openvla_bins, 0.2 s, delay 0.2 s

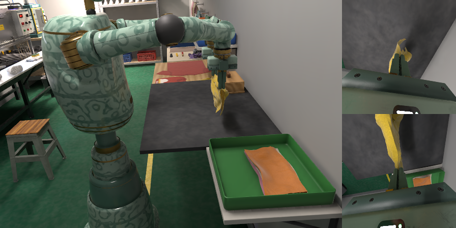R 207 -115 1103, 6 91 41, 100 -6 -2, 2. L 205 -195 1274, 7 91 41, 100 -6 -3, 3. Base. Camera 583, -7 -91 -42

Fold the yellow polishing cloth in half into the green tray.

128 128 128 128 128 128 0 128 128 128 128 128 128 13 128 128 128
